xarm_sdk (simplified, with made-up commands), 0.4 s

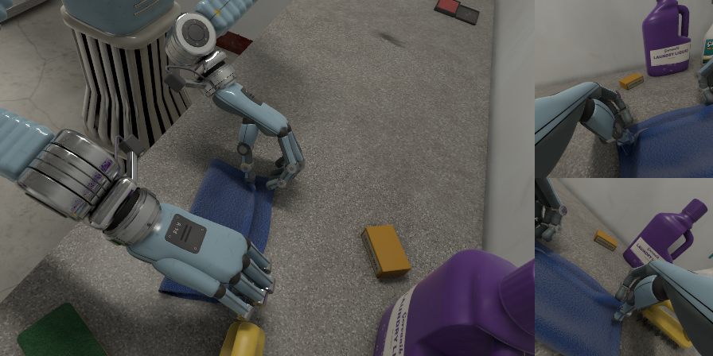R 527 -469 37, 0 0 -100, 98 21 0, 24, tips 16 69 128, 26 111 128, 6 109 128, -11 109 123, -29 113 107. L 496 -279 37, 9 -43 -90, -98 -21 0, 21, tips 17 -70 127, 26 -107 128, 6 -109 128, -11 -109 123, -29 -111 108. Camera 595 -658 518, -15 61 -78, 90 40 15
right.set_servo_cartesian([526.6, -469.0, 37.1, 179.9, -0.1, 102.3])
right.set_gripper_position(191)
right.move_thumb(16.4, 69.1, 127.5)
right.move_index(25.9, 110.8, 127.8)
right.move_middle(6.4, 109.1, 127.6)
right.move_ring(-11.2, 108.9, 123.0)
right.move_little(-29.4, 113.3, 107.0)
left.set_servo_cartesian([495.6, -278.5, 37.5, 179.9, -26.3, -77.7])
left.set_gripper_position(169)
left.move_thumb(16.6, -69.9, 127.1)
left.move_index(26.2, -106.7, 128.0)
left.move_middle(6.5, -109.1, 127.5)
left.move_ring(-11.1, -108.9, 123.1)
left.move_little(-28.8, -111.4, 107.5)

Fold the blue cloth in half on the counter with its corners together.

right.set_servo_cartesian([521.1, -473.5, 79.5, 179.9, -0.1, 102.3])
right.set_gripper_position(293)
right.move_thumb(15.2, 60.0, 127.0)
right.move_index(24.5, 114.8, 127.4)
right.move_middle(6.4, 115.1, 127.6)
right.move_ring(-11.2, 115.9, 122.0)
right.move_little(-27.4, 118.3, 106.0)
left.set_servo_cartesian([489.1, -276.3, 80.1, 179.9, -26.3, -77.7])
left.set_gripper_position(282)
left.move_thumb(16.2, -62.7, 126.8)
left.move_index(25.0, -115.0, 126.9)
left.move_middle(6.3, -115.3, 126.8)
left.move_ring(-11.1, -115.9, 122.1)
left.move_little(-27.6, -117.9, 106.4)
